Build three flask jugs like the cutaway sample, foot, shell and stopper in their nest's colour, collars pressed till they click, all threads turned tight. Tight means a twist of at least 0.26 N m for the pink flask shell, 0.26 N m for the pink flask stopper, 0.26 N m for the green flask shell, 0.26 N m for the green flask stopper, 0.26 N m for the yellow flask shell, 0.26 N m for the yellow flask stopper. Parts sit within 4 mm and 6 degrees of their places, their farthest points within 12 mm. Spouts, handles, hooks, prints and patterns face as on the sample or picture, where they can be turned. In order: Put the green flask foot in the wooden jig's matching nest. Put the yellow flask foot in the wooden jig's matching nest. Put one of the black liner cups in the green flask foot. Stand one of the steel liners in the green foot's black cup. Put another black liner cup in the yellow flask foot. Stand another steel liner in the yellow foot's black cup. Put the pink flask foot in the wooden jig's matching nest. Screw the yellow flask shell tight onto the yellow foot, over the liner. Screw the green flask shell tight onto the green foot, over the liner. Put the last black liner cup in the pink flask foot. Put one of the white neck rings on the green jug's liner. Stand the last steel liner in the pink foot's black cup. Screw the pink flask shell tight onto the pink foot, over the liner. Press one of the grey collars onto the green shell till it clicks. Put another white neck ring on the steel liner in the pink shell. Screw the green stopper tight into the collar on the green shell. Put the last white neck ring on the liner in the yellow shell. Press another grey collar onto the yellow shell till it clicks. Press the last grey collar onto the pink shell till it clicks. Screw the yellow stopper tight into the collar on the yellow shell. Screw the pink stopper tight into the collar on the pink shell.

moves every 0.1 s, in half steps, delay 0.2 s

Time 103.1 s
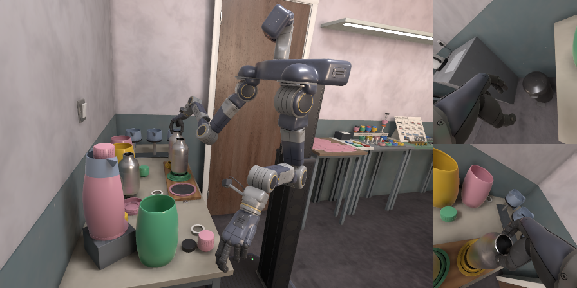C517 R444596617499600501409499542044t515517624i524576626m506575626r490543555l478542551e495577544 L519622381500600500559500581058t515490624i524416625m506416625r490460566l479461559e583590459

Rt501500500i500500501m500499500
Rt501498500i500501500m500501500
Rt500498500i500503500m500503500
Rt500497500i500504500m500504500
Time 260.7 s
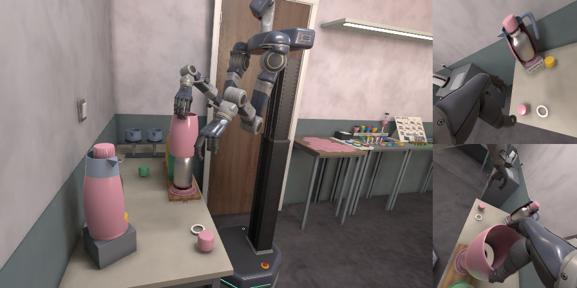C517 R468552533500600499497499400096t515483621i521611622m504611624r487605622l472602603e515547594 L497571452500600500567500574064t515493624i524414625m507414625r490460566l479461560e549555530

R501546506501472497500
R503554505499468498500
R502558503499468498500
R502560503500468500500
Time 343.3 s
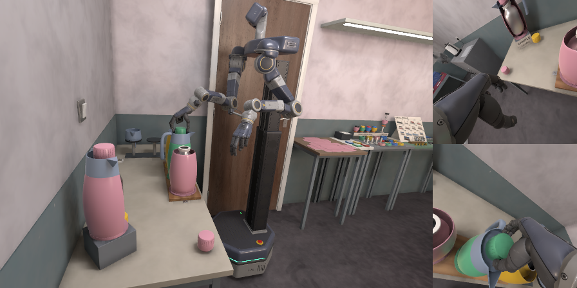C517 R454581576500600502400500491064t516506624i524585625m506584625r490543556l478541551e527546641 L532587515500600500545500589066t515494624i524413625m507413625r490459565l478461559e611541579

Rt499501500i500502500r500499503l500499504
Ri500503500r500500502l500500503
Rr500500502l500500502
R501498502t500501500r500500502
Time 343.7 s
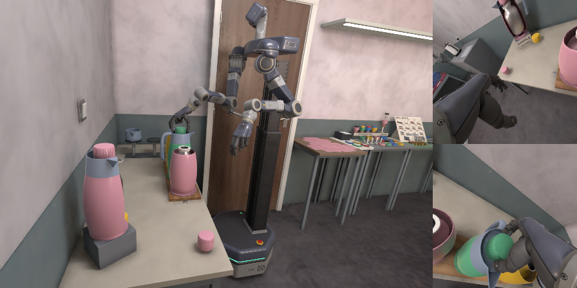C517 R454581576500600502400500491068t515504624i523587626m506588625r490540562l478540557e526546641 L532587515500600500545500589066t515494624i524413625m507413625r490459565l478461559e611541579

Rr500500502
R502496503r500500502l501500501
R502490503i500499500r500500502
R502480503r500500502
R501462502l500499501
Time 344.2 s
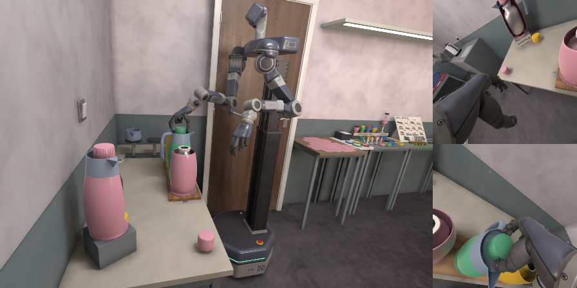C517 R454580576500600502400500491069t515505624i523589626m507588625r490541564l479540559e526546641 L532587515500600500545500589066t515494624i524413625m507413625r490459565l478461559e611541579

R503446501
R503436501
R501438502e502484478
R502460503
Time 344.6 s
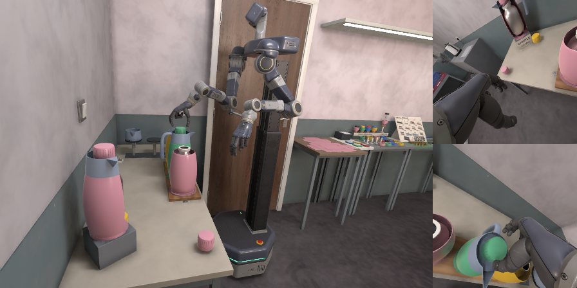C517 R454571576500600501400500491068t515505624i523588626m507588625r490540566l479539560e526545639 L532587515500600500545500589066t515494624i524413625m507413625r490459565l478461559e611541579

R502484503
hold
hold
hold
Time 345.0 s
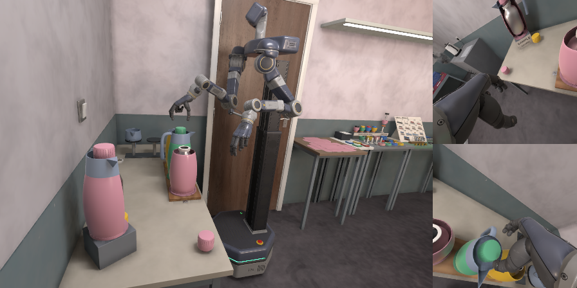C517 R454564576500600501400500491068t515505624i523588626m507588625r490540566l479539560e526543636 L532587515500600500545500589066t515494624i524413625m507413625r490459565l478461559e611541579

B503501500
B509503500
B518506500
B527509500
R492504498500500500500 B535512500
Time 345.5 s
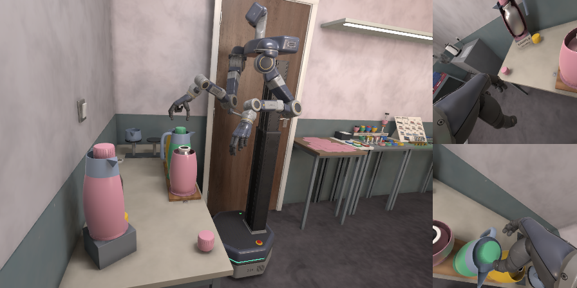C517 R453564575499600501400499491068t515505624i523588626m507588625r490540566l479539560e524543635 L531587514500600500545500589066t515494624i524413625m507413625r490459565l478461559e610541578

B542514500
B548516500
B552518501
B555519501
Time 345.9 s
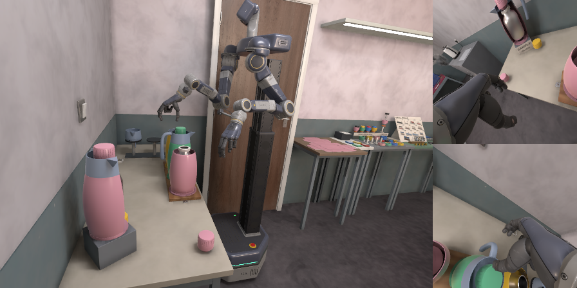C517 R438564565499600501400499491068t515505624i523588626m507588625r490540566l479539560e512543626 L516587504500600500545500589066t515494624i524413625m507413625r490459565l478461559e597541570

B557519500
B557519500
B555518500
R502498503 B551517500
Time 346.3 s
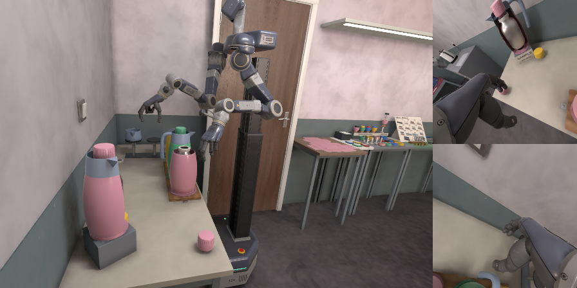C517 R416564550499600501400499491068t515505624i523588626m507588625r490540566l479539560e490543612 L494587489500600500545500589066t515494624i524413625m507413625r490459565l478461559e576541556

B547516500
B541514501
B534512501
B526509500
